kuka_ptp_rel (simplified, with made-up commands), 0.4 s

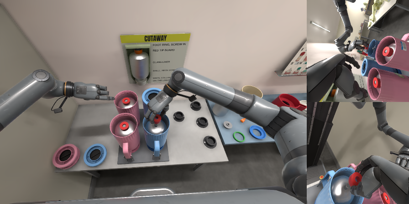R joints 43 47 -50 108 102 -74 -65, 442 -36 335, -5 11 -99, -50 86 12, 38, tips 17 19 123, 26 74 125, 6 73 125, -13 42 56. L joints 16 68 -20 106 127 -54 -107, 541 205 388, 50 -43 -76, 29 90 -31, 43, tips 17 -5 124, 27 -87 125, 6 -44 74, -13 -41 66. Torso joints 802. Base. Camera 125 -3 869, 61 -3 -79, -5 -100 0

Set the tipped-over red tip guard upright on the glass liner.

R: PTP_REL {A1 1.80, A2 -0.71, A3 -3.18, A4 1.21, A5 -5.38, A6 -0.28, A7 3.83}
R: GRIP(22.7)
L: PTP_REL {A1 4.63, A2 4.73, A3 -2.53, A4 -6.36, A5 -2.92, A6 -5.18, A7 13.77}
L: GRIP(42.9)
